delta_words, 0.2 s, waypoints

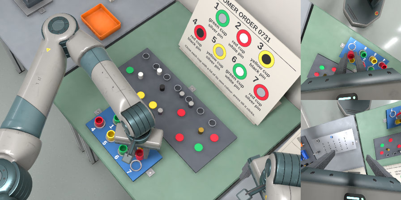R 280 1050 241, 0 100 0, -30 0 96, 128. L -22 1192 418, 1 100 1, -99 0 17, 27. Camera 1267, 1 89 45, 100 -1 0

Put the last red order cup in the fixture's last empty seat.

R right 0 tipaway 0 L left 13 down 18 near 19 tipnear 1 close 10
